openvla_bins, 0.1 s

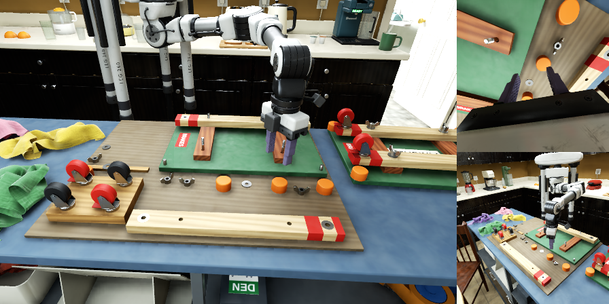R 125 4 676, -2 84 54, 53 47 -71, 55. Base. Camera 1263, 2 -84 -54

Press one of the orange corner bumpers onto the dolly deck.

129 137 127 128 125 127 126 128 128 128
